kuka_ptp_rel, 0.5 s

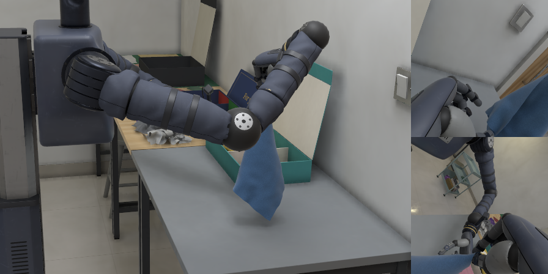R joints 70 19 -36 76 108 -105 -73, 522 -54 1167, 4 34 -94, -63 74 24, 0, tips 12 41 125, 17 52 126, 6 45 63, -10 43 56, -22 42 51. L joints 49 51 -77 111 2 -12 137, 522 33 983, 3 -94 -34, -100 -4 0, 28, tips 15 -17 124, 15 -76 126, 7 -44 74, -10 -40 66, -21 -39 59. Torso joints 742. Base. Camera -38 -1567 1556, 25 92 -31, 97 -25 2

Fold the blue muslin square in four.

R: PTP_REL {A1 0.09, A2 -0.04, A3 0.00, A4 -0.04, A5 0.01, A6 -0.02, A7 0.06}
L: PTP_REL {A1 -5.22, A2 -6.74, A3 3.74, A4 2.31, A5 -8.07, A6 -12.93, A7 4.40}
L: GRIP(27.5)
